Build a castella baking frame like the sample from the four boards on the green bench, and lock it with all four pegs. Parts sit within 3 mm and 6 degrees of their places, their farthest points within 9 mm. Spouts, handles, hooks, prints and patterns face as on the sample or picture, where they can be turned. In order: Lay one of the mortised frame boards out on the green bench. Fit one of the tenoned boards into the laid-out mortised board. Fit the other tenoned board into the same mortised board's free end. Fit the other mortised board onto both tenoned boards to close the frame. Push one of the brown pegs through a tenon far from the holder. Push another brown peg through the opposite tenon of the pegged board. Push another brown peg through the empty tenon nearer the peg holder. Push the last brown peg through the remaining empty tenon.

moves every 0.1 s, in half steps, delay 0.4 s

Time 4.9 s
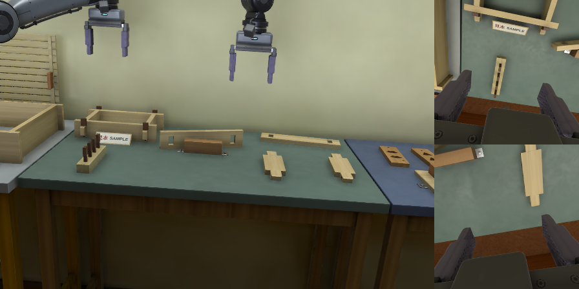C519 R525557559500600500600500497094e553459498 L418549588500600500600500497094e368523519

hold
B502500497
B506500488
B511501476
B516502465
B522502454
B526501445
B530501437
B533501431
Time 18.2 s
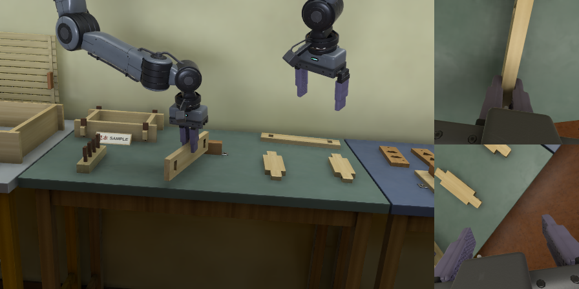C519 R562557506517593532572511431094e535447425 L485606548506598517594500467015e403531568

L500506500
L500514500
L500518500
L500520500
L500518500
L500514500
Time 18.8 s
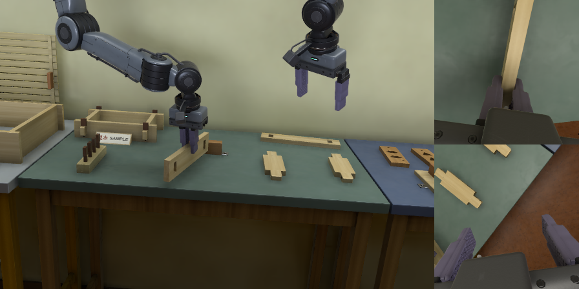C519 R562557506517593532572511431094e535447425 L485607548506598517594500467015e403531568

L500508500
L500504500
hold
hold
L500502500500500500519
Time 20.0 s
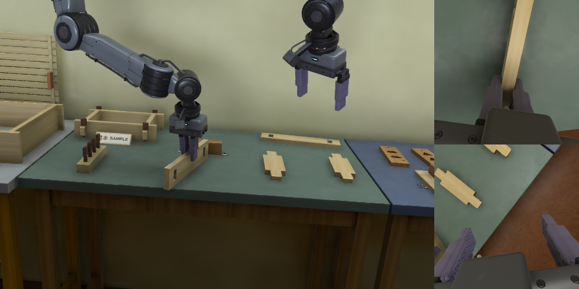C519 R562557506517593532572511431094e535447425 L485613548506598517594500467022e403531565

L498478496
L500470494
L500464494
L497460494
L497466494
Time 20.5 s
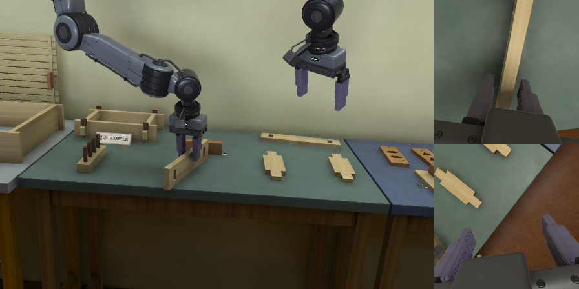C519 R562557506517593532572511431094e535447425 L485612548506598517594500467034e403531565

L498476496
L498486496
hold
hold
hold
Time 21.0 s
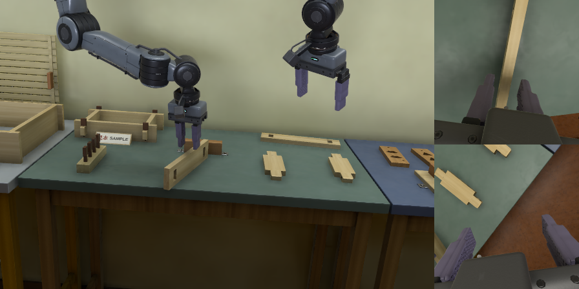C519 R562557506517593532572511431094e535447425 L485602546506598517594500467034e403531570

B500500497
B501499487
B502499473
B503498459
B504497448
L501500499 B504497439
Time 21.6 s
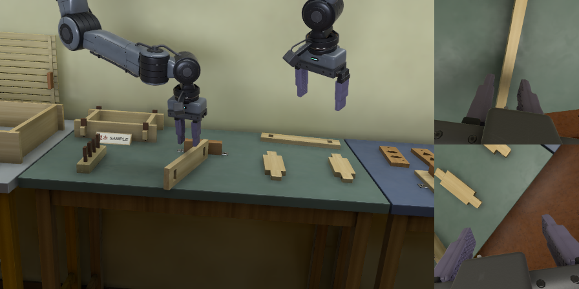C519 R563557506517593532572511431094e534447424 L484601546506598517594500467034e404531571

B504497432
B505496428
B505496427
B505496429
B504497435
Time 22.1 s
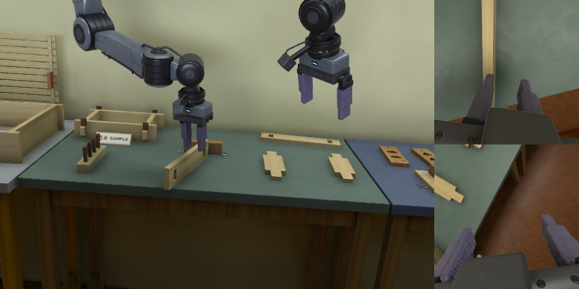C519 R561557487521593530561511422094e519447408 L489601537509598516589500454034e414531574

B504497443
B503498453
B502498464
B501499478
hold
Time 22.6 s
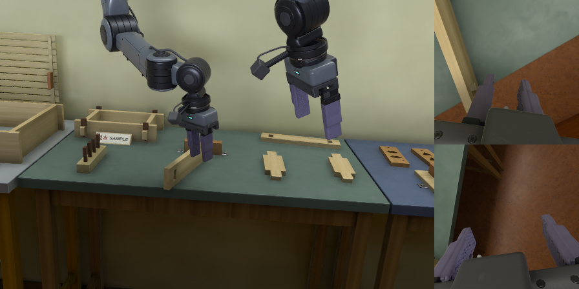C519 R549557448529593522536511407094e489447386 L495601517513598513572500430034e432531574

hold
hold
hold
R500500500500500500460 L500500500500500500540
R499500504501500501460 L504500504500504500540
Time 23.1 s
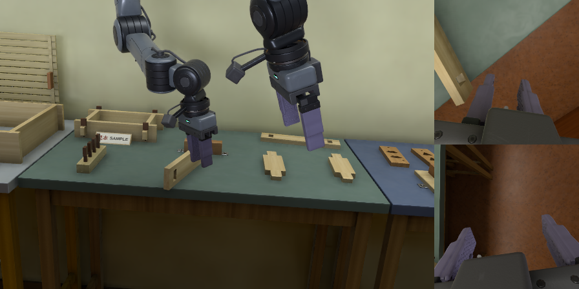C519 R540557434531593519525511404094e474447380 L495601509514598511563500422034e440531573

R495502509501500501460 L509500508500508500540
R491504516504498501500 L512502514500514500540
R487506523506498503500 L516504521501522501539
R483506530507498504460 L524504527503528500500
R482508538507496504471 L530504530501534499500
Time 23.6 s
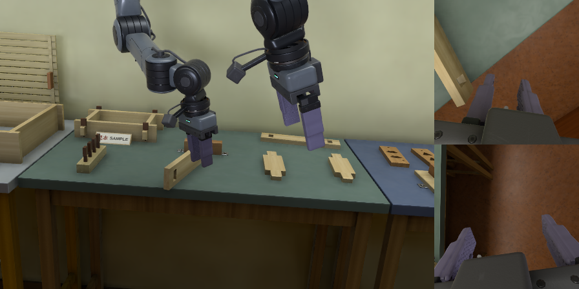C519 R540557435531593519525512404094e474448380 L495601510514598511562500422034e439531574

R480508539509496505500 L530504533501536501500
R479508541509496505500 L530506535501538501500
R479508541509496505500 L531506534501538499500
R478508542510498507500 L531506534503538500500
R478508539510498507500 L533504535503538500500
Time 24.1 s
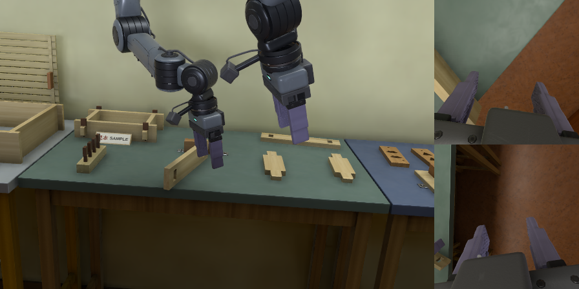C519 R537558441528593524526516405054e476449380 L500601515516598509546501411076e438532579

R478508539509496505500 L534504534500538500500
R478510542509496505500 L531504534501538501500
R479508541509496505500 L530506535503538500500
R480506539509496505500 L533504535503538500500
R479508541509496505500 L531504534501538501500
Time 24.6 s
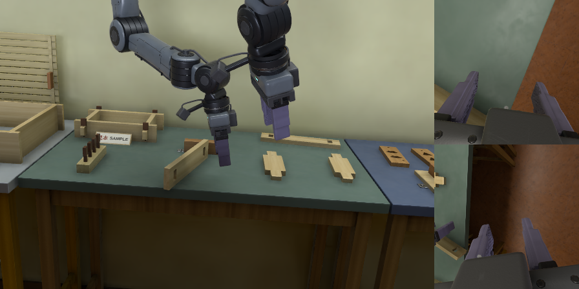C519 R531560452522592533528526408042e479452381 L509603524518598505512503401076e436532584

R478510542510496507500 L531504534500538500500
R478508539510498507500 L531506534501538499500
R479508541509498505500 L531506534503538500500
R479508541509496505500 L531504534501536501500
R479508541509496505500 L531504534501536501500
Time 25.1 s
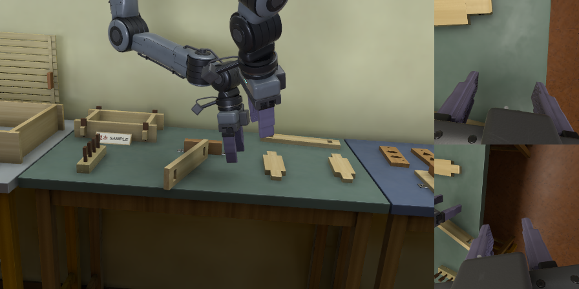C519 R525563464516590542530536411042e482456383 L518604535518598499471505404076e435532586

R479506538509496505500 L528506534503538500500
R480506533509498505500 L531504534501538499500
R484506529507498504500 L530504535501538501500
R488504522506498503500 L531504534501538501500
R492502515 L531504534503538500500
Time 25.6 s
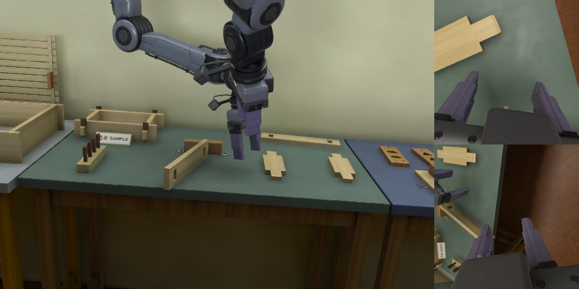C519 R519565474510587549530544415042e485462385 L526606544517598495442506418076e439532587

R496502507 L531504534503538500500
L530504535501538501500
R500500500 L530504535500538500500
R500500500501498501500 L530506535501538499500
R499500501 L530506535503536500500
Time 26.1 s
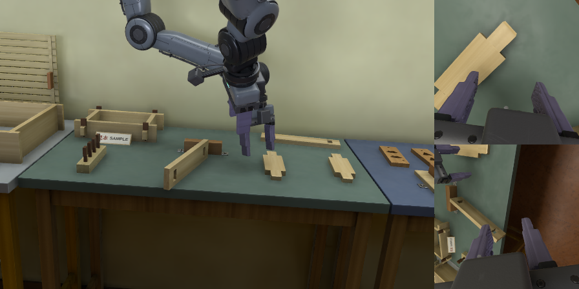C519 R515566482506584555530551419042e487466386 L535607554514599491415507448076e448530589

R501500501500500500500 L530504533501534501500
L524502527501530501500
L518502522501524501500
L511502515500516500500
L507502510501510499500
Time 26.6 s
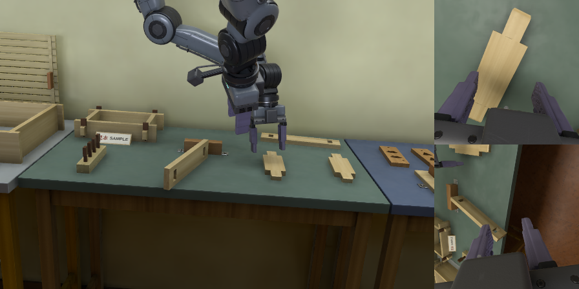C519 R514566483505583555530551420042e488466387 L543609564510599488402508482076e460524594

L503502506
L501500501500502500500
hold
hold
L501506499
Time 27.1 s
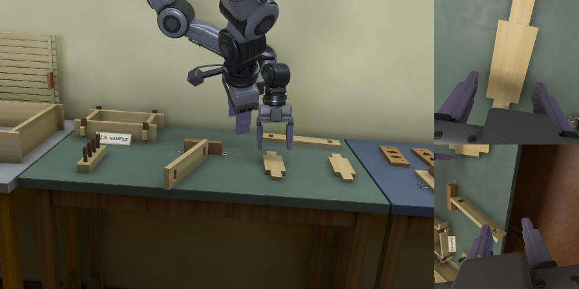C519 R515566483505583555530551420042e488466387 L547609569507599487400507502076e468520597

L501514499
L500524500
L500532500
L499536501
L500534500
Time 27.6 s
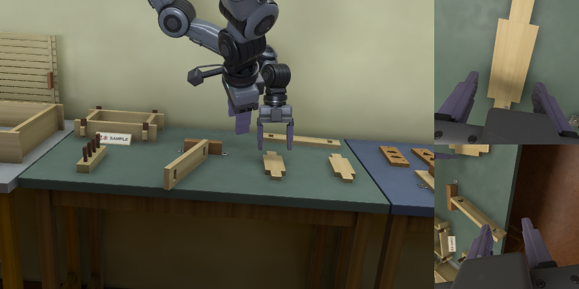C519 R515566483505583555530551420042e488466387 L548609570507599487400507503076e469519597

L500526500
L501516499
L500508500
hold
hold
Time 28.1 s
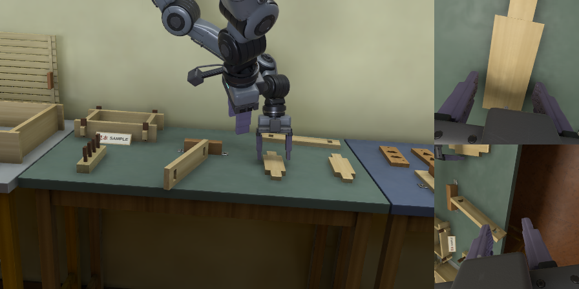C519 R515566483505583555530551420042e488466387 L548618570507599487400507503076e473518594

L499500501500500500460
L499500501500500500460
L500500500500500500460
hold
hold
L500500500500500500460
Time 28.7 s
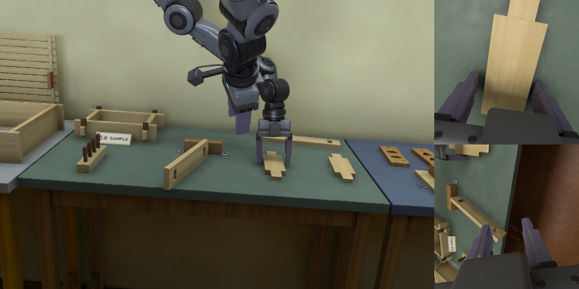C519 R515566483505583555530551420042e488466387 L548620569507599487400507503076e474517593

L500500500500500500490
L500500500500500500490
L500498500500500500490
R497500506 L500490500
R493500510501500501500 L499478499
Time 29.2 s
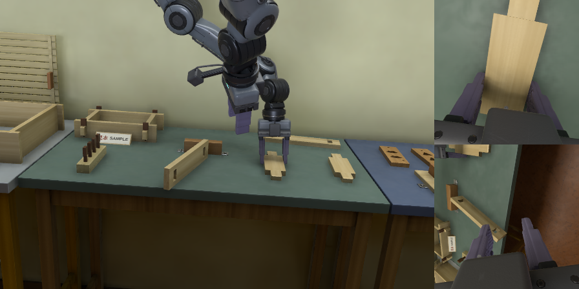C519 R515566483505583555530551420042e488466387 L548620570507599487400507503058e474517593

R490502520504498501500 L493464496499504499500
R484504529506498503500 L487456491497510494500
R480506536506498505500e518518513 L478456485495518490500
R479506541506496505500 L469458480492526488500
R482506540507496504500 L464464475489530485500
R478506539507498504500 L461468472488532484500
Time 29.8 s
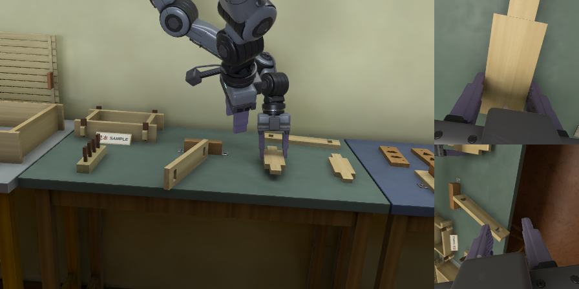C519 R513567486504582557530553421042e488467387 L547614569508599486401509505058e470519596

R478506539507498504500 L459472471488532484500
R479506541507496504500 L461472472488532484500
R479506541507496504500 L461470472491534483500
R479506541506496505500 L458470472491534483500
R479506538506498505500 L458470469488532484500
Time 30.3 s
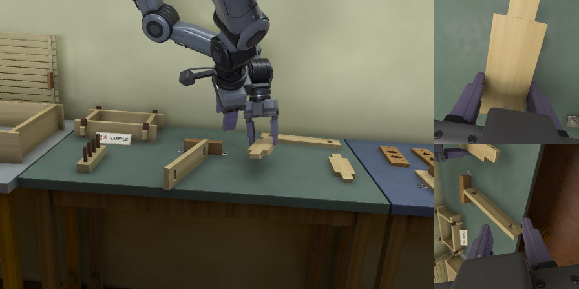C519 R507568497499579562530559425042e492473391 L538604562517596475407524529058e456524604

R479506541507498504500 L459470471488532484500
R478506539507496504500 L458470472489532482500
R480506539507496504500 L458470472489532482500
R479504541506498505500e515522525 L458470472488532484500e468496517
R479504541506498505500 L458468472488534484500e472496515
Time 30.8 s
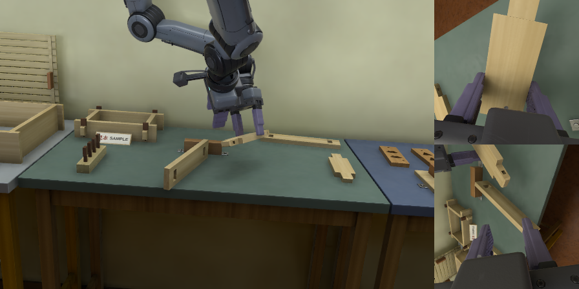C519 R501570508494574566529565430042e495481396 L526596554522589460426541553058e444525612

R482506538507496504500 L456468471491534483500
R480506536506496503500 L456470471491532483500
R486504530506498503500 L459474473489528485500
R490502523 L465476479491526486500
R493502513501500501500 L475482486495520490500
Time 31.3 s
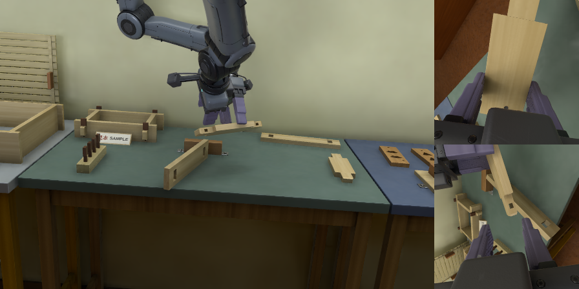C519 R496571518489570570528570435042e499487402 L516588547521582446450556566058e434524618

L485488489497512494500
L493494493497506497500
R500500500 L497498497
hold
hold
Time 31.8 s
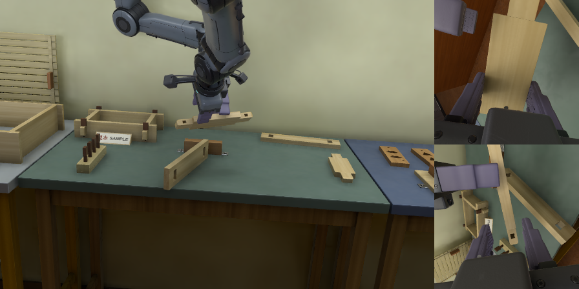C519 R492573525486567573528573438042e499493406 L506581541517575436476566571058e430523622

R499504501501500501500
R498510509506500503500
R496518516507500501500
R494524522507500501500
R494524527
R494522527503500503500
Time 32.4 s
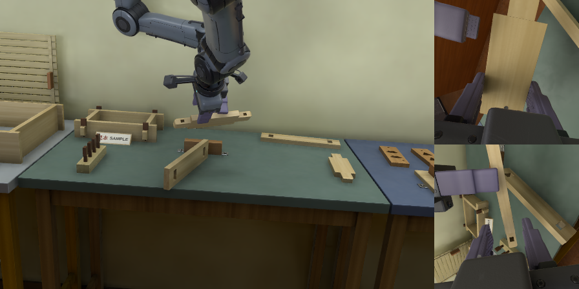C519 R492573526486566573528574439042e499493407 L505580540516574435479567571058e430523622

R497516521
R496512513
hold
hold
hold
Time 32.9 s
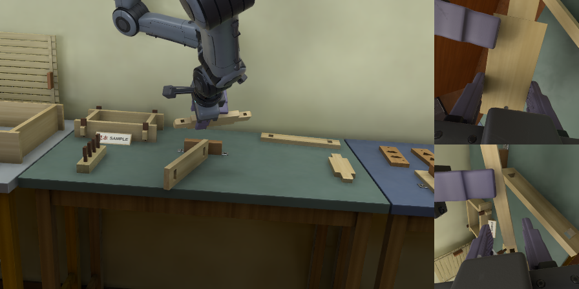C519 R491579532484562577526577443042e499499412 L505580540516574435479567571058e430523622

R501500501500500500460
R501500501500500500460
R500500500501500499460
R500500500500500500465
hold
hold
